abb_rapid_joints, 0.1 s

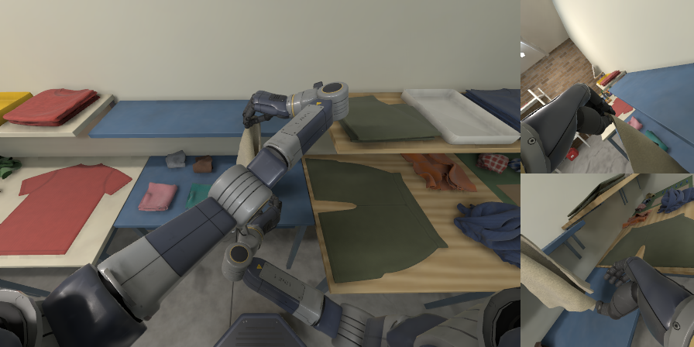R joints -18 11 -44 89 -65 -90 160, 481 -6 1021, 90 23 -37, 25 -97 0, 46, tips 15 17 124, 21 78 125, 4 78 125, -12 76 122, -28 78 109. L joints -37 83 -18 20 -57 -116 86, 615 25 1242, 19 54 -82, -28 -77 -57, 0, tips 14 -43 123, 23 -52 126, 4 -42 123, -13 -47 121, -28 -49 109. Torso joints 707. Base. Head 0 48. Camera 112 -1 1566, 67 0 -75, 0 -100 0
T_ROB_R: MoveAbsJ [-18.4,11.3,-44.2,88.6,-64.8,-89.6,159.5], vmax, fine, tool0;
T_ROB_R: g_MoveTo 45.7;
T_ROB_R: Set_thumb [15.1,17.2,124.1];
T_ROB_R: Set_index [21.2,77.9,125.2];
T_ROB_R: Set_middle [3.9,77.9,125.3];
T_ROB_R: Set_ring [-12.2,76.2,121.8];
T_ROB_R: Set_little [-27.7,77.8,109.1];
T_ROB_L: MoveAbsJ [-37.3,82.8,-18.2,19.5,-56.9,-115.5,85.7], vmax, fine, tool0;
T_ROB_L: g_MoveTo 0.0;
T_ROB_L: Set_thumb [14.3,-43.4,122.8];
T_ROB_L: Set_index [22.5,-51.9,126.2];
T_ROB_L: Set_middle [4.1,-42.1,122.6];
T_ROB_L: Set_ring [-12.9,-46.6,121.4];
T_ROB_L: Set_little [-27.9,-49.1,108.8];
Set_torso [707.0];
Set_base [0.0,0.0,0.0];
Set_head [-0.1,48.1];

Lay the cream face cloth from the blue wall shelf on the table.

T_ROB_R: MoveAbsJ [-22.2,16.2,-40.2,83.6,-62.1,-90.6,159.8], vmax, fine, tool0;
T_ROB_R: g_MoveTo 36.0;
T_ROB_R: Set_thumb [15.2,27.2,123.1];
T_ROB_R: Set_index [21.2,72.8,125.2];
T_ROB_R: Set_middle [3.9,74.9,125.3];
T_ROB_R: Set_ring [-12.2,75.9,121.8];
T_ROB_R: Set_little [-27.7,77.7,109.1];
T_ROB_L: MoveAbsJ [-37.3,82.9,-18.2,19.4,-56.9,-115.5,85.8], vmax, fine, tool0;
T_ROB_L: Set_thumb [20.6,-75.6,103.0];
T_ROB_L: Set_index [18.1,-27.1,113.9];
T_ROB_L: Set_middle [5.2,-36.7,119.1];
T_ROB_L: Set_ring [-12.8,-47.0,121.7];
T_ROB_L: Set_little [-27.8,-49.5,108.8];
Set_head [-0.2,48.2];
